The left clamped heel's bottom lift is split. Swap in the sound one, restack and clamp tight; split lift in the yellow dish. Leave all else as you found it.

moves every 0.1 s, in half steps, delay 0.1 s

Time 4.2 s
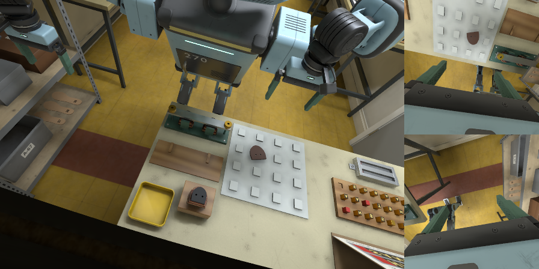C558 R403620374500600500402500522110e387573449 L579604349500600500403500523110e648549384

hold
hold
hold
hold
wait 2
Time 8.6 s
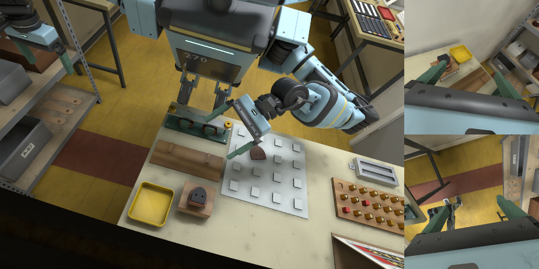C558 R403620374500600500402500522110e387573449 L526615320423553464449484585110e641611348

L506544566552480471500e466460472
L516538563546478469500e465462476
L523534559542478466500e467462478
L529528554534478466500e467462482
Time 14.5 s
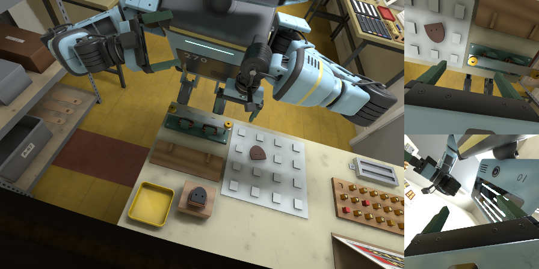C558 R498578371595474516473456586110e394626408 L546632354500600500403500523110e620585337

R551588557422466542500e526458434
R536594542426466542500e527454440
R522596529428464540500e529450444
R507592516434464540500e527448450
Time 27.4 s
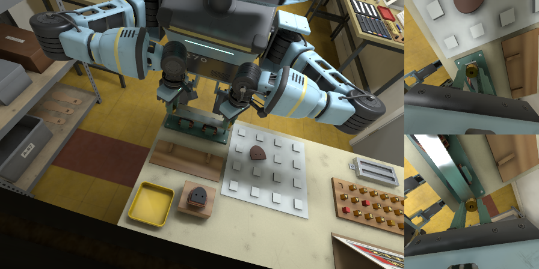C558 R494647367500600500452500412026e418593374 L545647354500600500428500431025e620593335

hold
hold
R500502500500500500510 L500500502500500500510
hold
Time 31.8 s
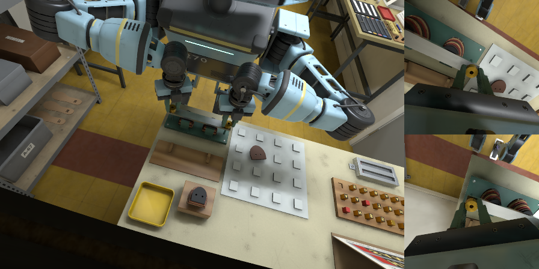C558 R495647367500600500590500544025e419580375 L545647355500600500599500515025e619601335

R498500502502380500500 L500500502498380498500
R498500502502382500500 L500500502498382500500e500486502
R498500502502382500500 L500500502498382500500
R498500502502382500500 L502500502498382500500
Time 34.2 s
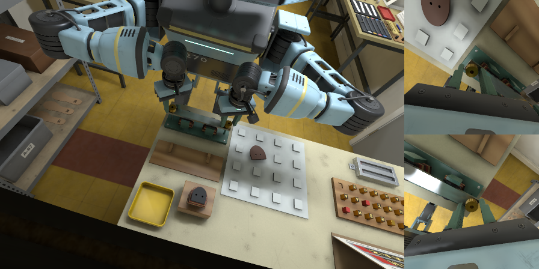C558 R494647367500600500408500461035e418591374 L545646355500600500400500491035e620594335

R500500500500620500500e500486502 L500500500502620498500
R500500500500620500500 L500500500502620500500
R500500500500618500500 L500500500502618500500e498504500
R500500500500618500500 L500500500502618500500
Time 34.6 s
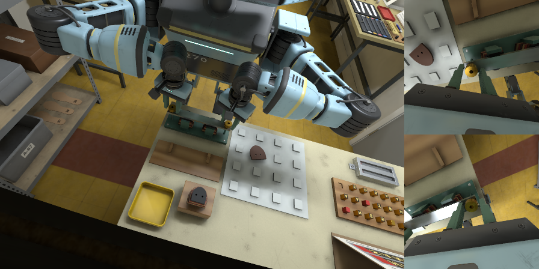C558 R494647367500600500412500548035e418589374 L545647355500600500431500572035e619596335

R500500500500618502500e500480502 L500500500502618500500
R500500500500618502500 L500500500502618500500
R500498500498618500500 L500500500502618500500
R500500500498620500500e498484504 L500500500502620498500
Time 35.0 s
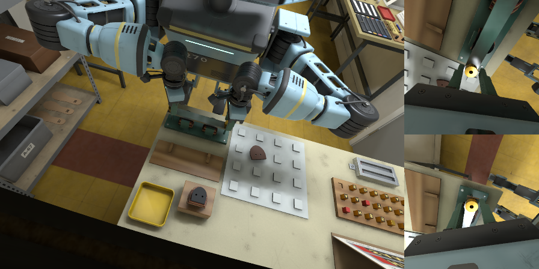C558 R494647367500600500482500598035e418585374 L545646355500600500512500599035e619598335

R500500500500620500500 L500500500502620498500e498502498
R500500500500618500500 L500500500502618500500
R500500500500618500500 L500500500502618500500
R500500500500618500500e504482504 L500502500502618500500
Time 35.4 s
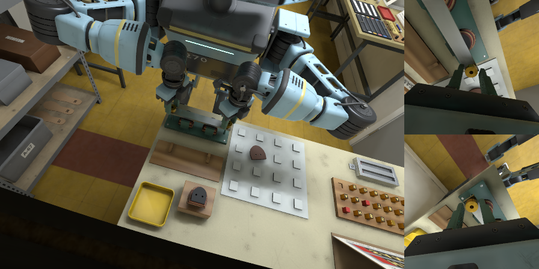C558 R494647367500600500565500576035e418582375 L545646355500600500585500552035e619599335

R500500500500618502500 L500500500502618500500e500504500
R500500500500618502500 L500500500502618500500
R500500500500618500500 L500500500502618500500
R500500500498620500500 L500500500502620500500
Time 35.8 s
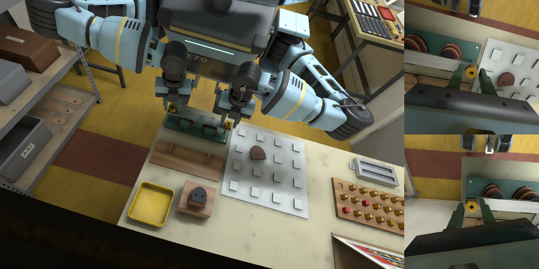C558 R494647367500600501600500497035e419578376 L545647355500600500594500467035e619601335

R500498500498620500500e506478504 L500500500502620500500e498502500
R500500500500618500500 L500500500502618500500
R500500498500608500500e504476506 L500500500502608500500
R500500498500570500500 L500500500502570500500
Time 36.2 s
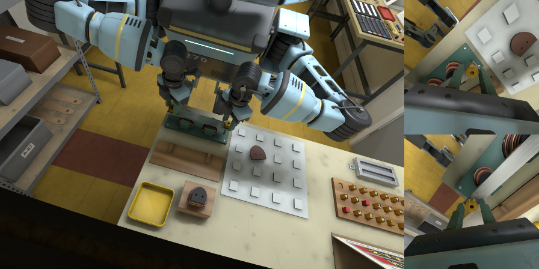C558 R494647367500600500561500421035e420575377 L545647355500600500534500406035e619602335

L500500500
L500500500500504500500
hold
hold
R500500500500500500481 L500500500500498500481
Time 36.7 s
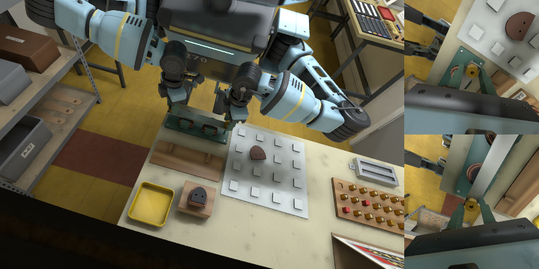C558 R494647367500600500543500410035e420572377 L545647355500600500513500401035e619603335

hold
hold
R500500500
R500500500500492500500 L500500502500492500500
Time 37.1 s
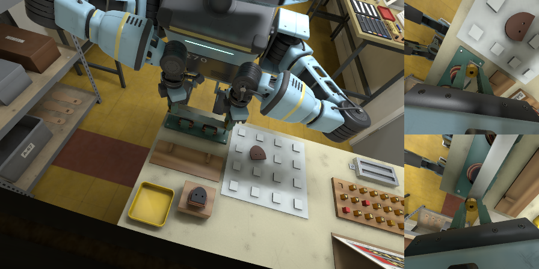C558 R494647367500600500543500410025e420572377 L545647354500600500514500401025e619603335

R500500500500450500500 L500500502500452500500
R500500500500406500500 L500500502498408500500e498490500
R500500500500386500500 L500500502498386500500
R500500500500382500500 L500500502498380500500
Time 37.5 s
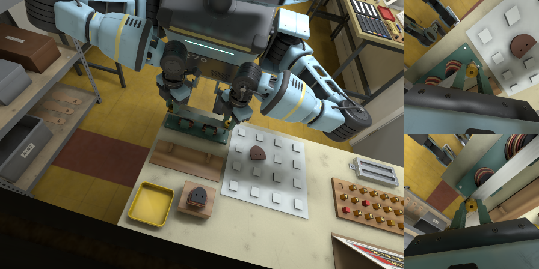C558 R494647367500600500580500440025e420575377 L545647354500600500557500418025e619602335

R500500500500382500500e496518496 L500500502498380500500e498490500
R500500502502382500500 L500500502496380498500
R500500502502382500500 L500500502496382498500
R500500502500380500500e496512498 L500500502498382498500
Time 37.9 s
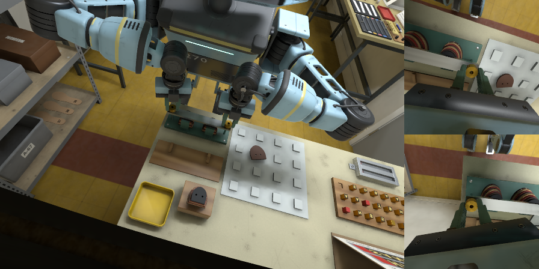C558 R494647367500600500597500524025e419579376 L545646354500600500600500493025e619601335

R500500502500382500500 L500500502498382500500e502490500
R498500502502382500500 L500500502498380500500
R498500502502380500500 L500500502498380498500
R498500500500380500500e500518498 L500500502498382500500e500486502
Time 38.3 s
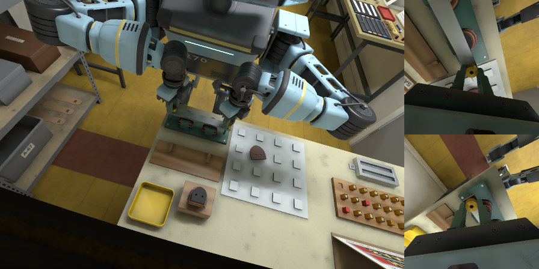C558 R495647367500600500542500591025e418582375 L545646354500600500568500574025e619599335

R498500500502382500500 L500500502498382500500
R498500500502384500500e500514498 L502500502498382500500
R498500500500382500500 L502500502498380500500
R498500500500380500500e500512498 L502500502498380498500e500488500
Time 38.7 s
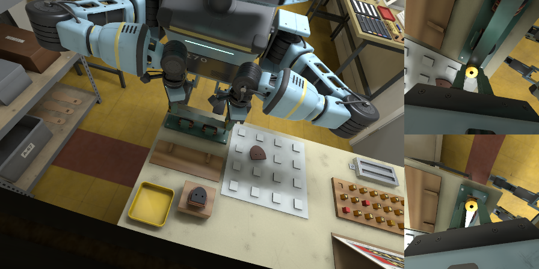C558 R495647367500600500456500590025e418586375 L545646354500600500485500599025e619597335

R498500500502382500500 L500500502498382498500
R498500500500382500500 L500500502496382498500
R498500500500382500500e502512498 L500500502496382498500
R500500500500382500500 L502500502498382500500e500484504
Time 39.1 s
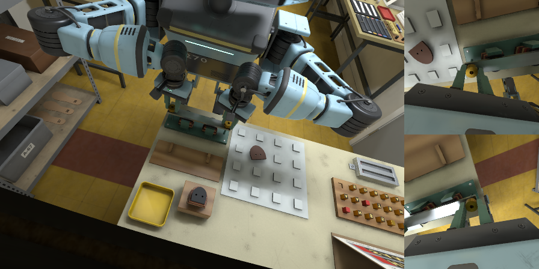C558 R494646367500600500402500522025e417590374 L545646354500600500414500550025e619596335

R500500500500382500500 L502500502498382500500
R500500500500382500500 L500500502498382498500
R500500500502380500500 L500500502498380498500
R500500500502390500510 L500500502498390500510e500490500
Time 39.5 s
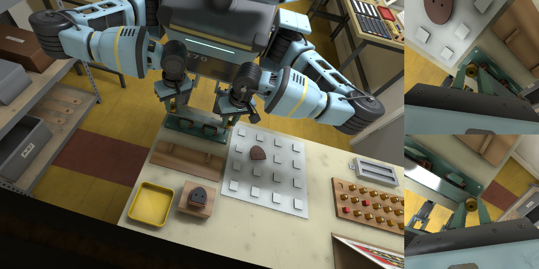C558 R494646367500600500422500438025e417592374 L545646354500600500407500464025e620594335

R500500500500432500500e502504498 L500500502498432500500
R500500500500476500500 L500500502500476498500
hold
R500502502502508498500 L500502500500508500500
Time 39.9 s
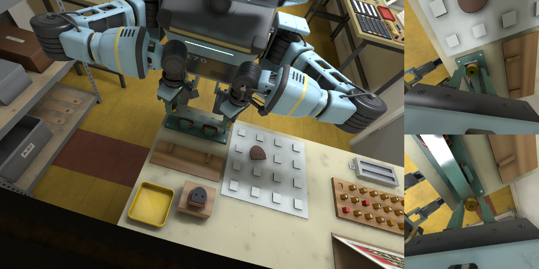C558 R494646367499600500454500411035e418593373 L545646355501600500429501429035e619592335

R500502500500550500500 L500500500500550500500
R500500500500594500500e500490502 L500498500502594500500
R502500500500616500500 L500500500502616500500
R500500500500618500500e502486502 L500500500502618500500
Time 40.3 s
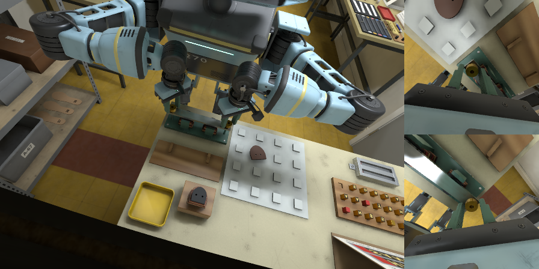C558 R494646367500600500419500442035e417592374 L545646355500600500405500469035e619593335

R500500500500618502500 L500502500504618500500
R500498500500620502500 L500500500502618500500e500506500
R500500500498618500500 L500500500502618500500
R500500500498618500500e496484504 L500500500502620500500
